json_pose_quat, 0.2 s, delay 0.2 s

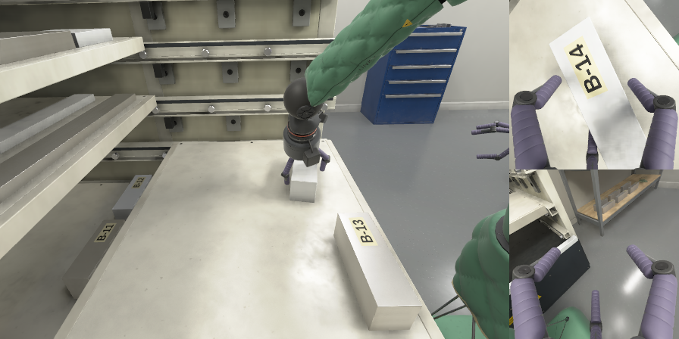R 461 -30 33, 60 69 -40, 80 -50 33, 102. L 298 547 35, 44 -9 -89, -20 -98 0, 102. Camera -311 659 402, 86 1 -52, 0 -100 -2
{"right": {"position": [0.461, -0.030, 0.033], "rotation": [0.130, -0.684, -0.482, -0.532], "gripper": 0.102}, "left": {"position": [0.298, 0.547, 0.035], "rotation": [0.025, 0.968, -0.100, 0.229], "gripper": 0.102}}

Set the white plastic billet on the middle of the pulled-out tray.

{"right": {"position": [0.461, -0.031, 0.033], "rotation": [0.130, -0.684, -0.481, -0.532]}, "left": {"position": [0.299, 0.547, 0.034], "rotation": [0.026, 0.968, -0.099, 0.228], "gripper": 0.045}}
